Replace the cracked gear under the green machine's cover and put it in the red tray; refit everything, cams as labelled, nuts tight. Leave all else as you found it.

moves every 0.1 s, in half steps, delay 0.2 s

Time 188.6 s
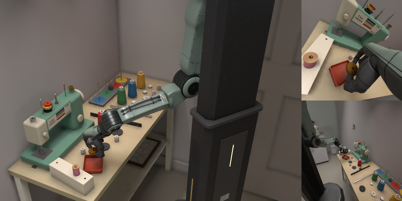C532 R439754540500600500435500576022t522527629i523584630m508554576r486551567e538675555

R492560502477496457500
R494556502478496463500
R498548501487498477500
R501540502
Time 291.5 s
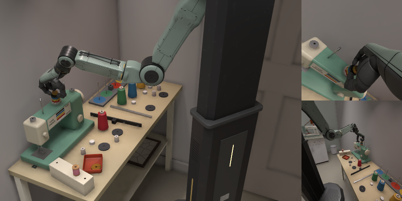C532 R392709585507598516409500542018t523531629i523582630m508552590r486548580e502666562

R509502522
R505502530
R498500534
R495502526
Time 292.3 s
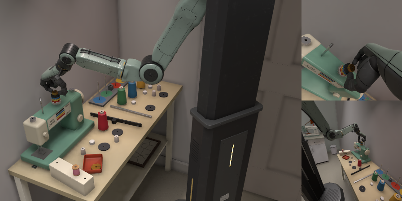C532 R392709591508598516409500542018t522531629i523582631m508552590r486548580e501665564

hold
hold
hold
R500502500
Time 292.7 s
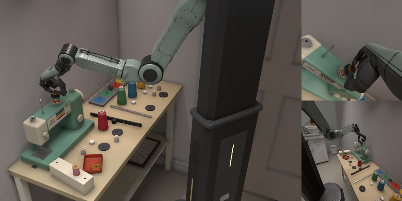C532 R391709591507598516409500542018t522530629i523582631m508552590r486548580e501665564

hold
hold
R501500502
hold
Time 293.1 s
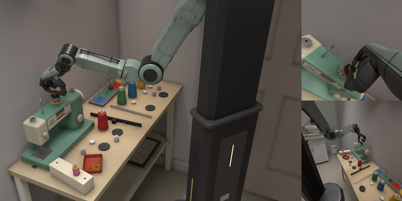C532 R391710591507598516409500542018t522530629i523582631m508552590r486548580e501665564

R500500500498498501500
R501502502485486505500
R501504504470474511500
R502500506474464510500
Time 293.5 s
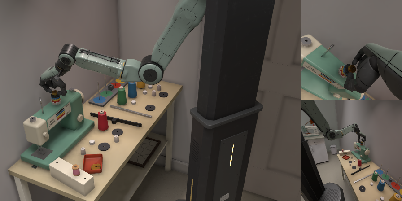C532 R391710591507599515409500542018t522530629i523582631m508552590r486548580e501665564

R502498506487456504500
R499500502496452501500
R496500499500450500500t500501500i500499500
R498498499500464500500t500504500i501496500
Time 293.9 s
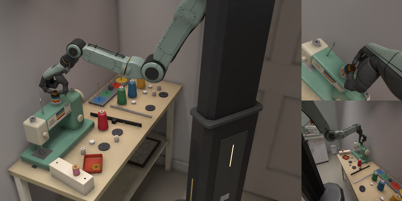C532 R391710591500600500401500516018t522530629i523582631m508552590r486548580e504666570

Rt500507500i501492500
Rt500509500i501495500
Rt500502500i500495500
Rt500502498i501494497m500500499r500500499
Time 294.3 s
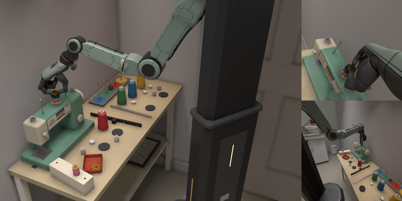C532 R391710591500600501400500491013t522534629i523579631m508552590r486548580e502664573

Rt502512493i503484491m500500496r500500497
Rt503522488i505476485r500500496
Rt503523488i505477486m500500496
R502498499501512502500t503525488i504476487m500500496r500500496
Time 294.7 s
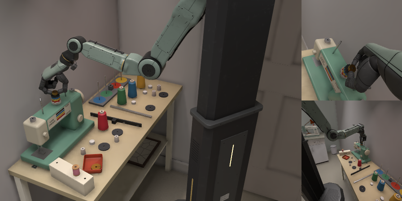C532 R391710591500600500400500491009t522536628i524576630m508552588r486548579e502664573

R502498499500530500500i505476487m500500496
R502498499500542500500m500500496r500500497
R502498499500544500500m500500496r500501497
R502498501500542500500
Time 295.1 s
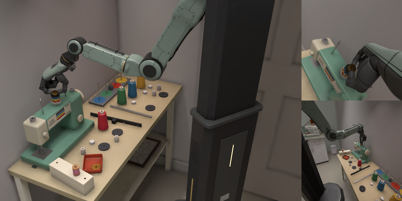C532 R391710591500600500400500502007t521537628i525575630m508552583r487548574e503665572

R502500499500542500500t505524487m500500496r500501497
R501498496500542500500
R502498493502542499500t506522488i504479488m500501497r500501497
R500498494502542499500
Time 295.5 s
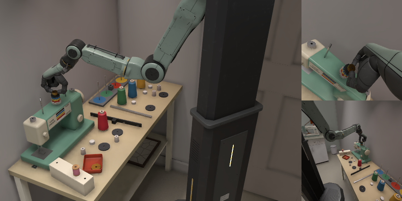C532 R391710592500600499406500535006t519538628i524573630m508552579r486549571e504666568

R500498494502544499500t507520490i504480489m500501499r500502499
R498498492502544499500r500502499
R498498492500542500500t508518491i502482490
R498498494500542500500t508518491i503483491
